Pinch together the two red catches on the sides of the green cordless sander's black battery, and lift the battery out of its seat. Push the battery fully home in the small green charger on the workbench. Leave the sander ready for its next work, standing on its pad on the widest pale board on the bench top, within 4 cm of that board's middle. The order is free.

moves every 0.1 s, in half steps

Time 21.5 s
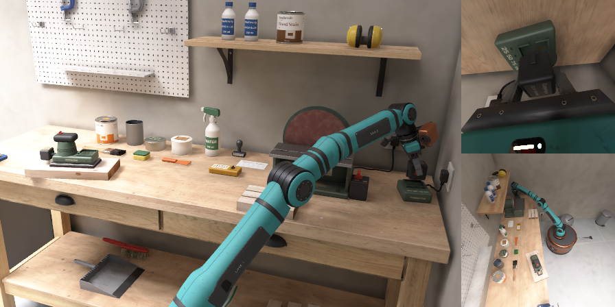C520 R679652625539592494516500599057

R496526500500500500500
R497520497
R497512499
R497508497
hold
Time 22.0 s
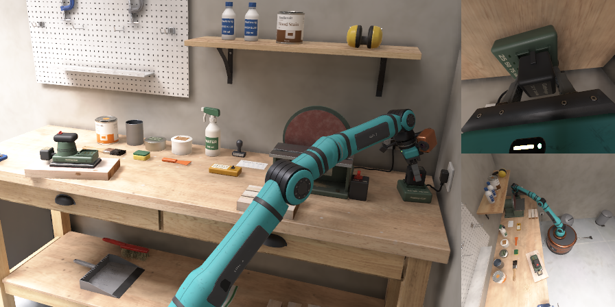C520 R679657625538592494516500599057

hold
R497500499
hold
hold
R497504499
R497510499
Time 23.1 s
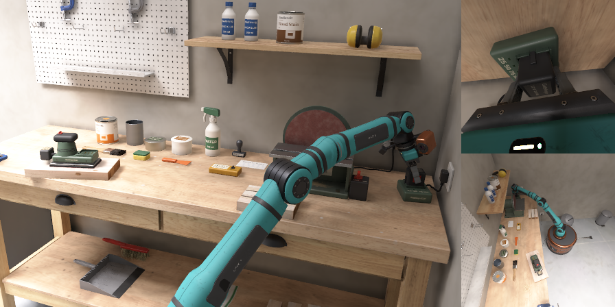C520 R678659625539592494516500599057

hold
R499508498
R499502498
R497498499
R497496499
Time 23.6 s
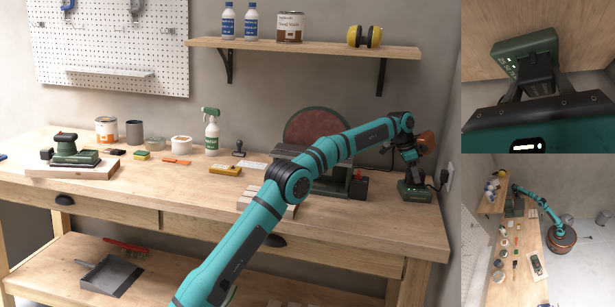C520 R678659625539592494516500599057

R497494499
hold
hold
R499496498500500500519
hold
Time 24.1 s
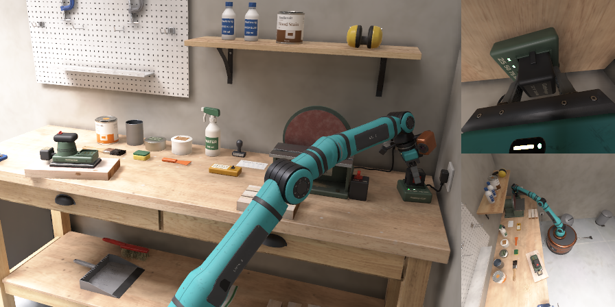C520 R678659625538592494516500599064

hold
hold
R495494498
R488478499
R479458498
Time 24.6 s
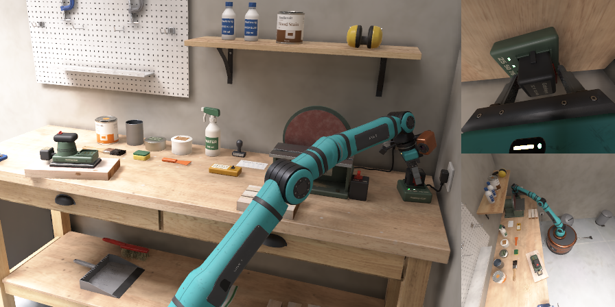C520 R678659625538592494516500599076

R469430490
R461412476
R458410451
R460418430
R471438430
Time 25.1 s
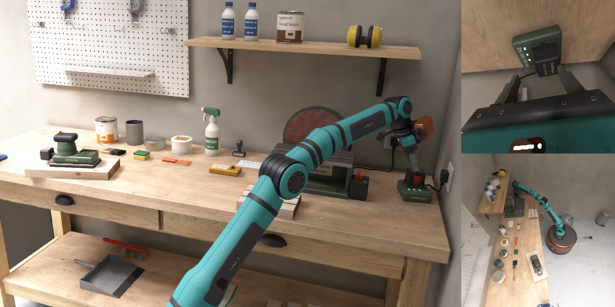C520 R671643619538592494516500599076

R480456445
R487478471
R493490485
hold
hold
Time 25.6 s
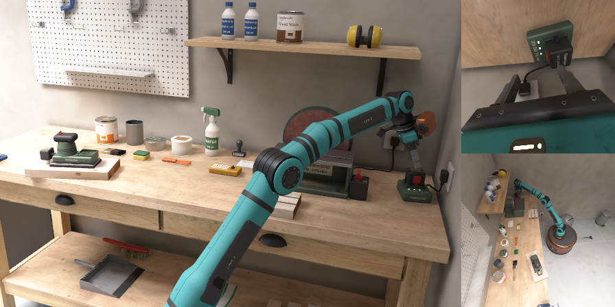C520 R669638612538592494516500599076

hold
hold
hold
hold
hold
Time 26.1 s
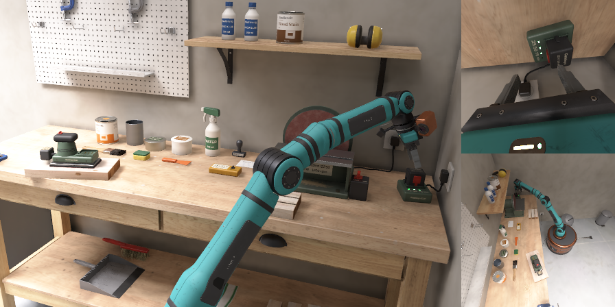C520 R669638612538592494516500599076

hold
hold
hold
hold
hold
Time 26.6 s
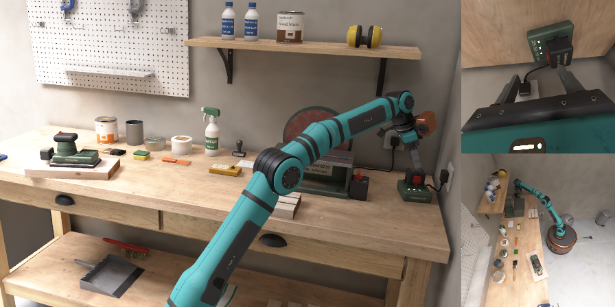C520 R669638612538592494516500599076

hold
hold
hold
hold
hold
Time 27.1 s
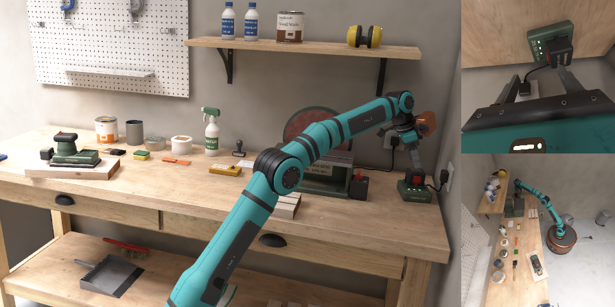C520 R669638612538592494516500599076

done
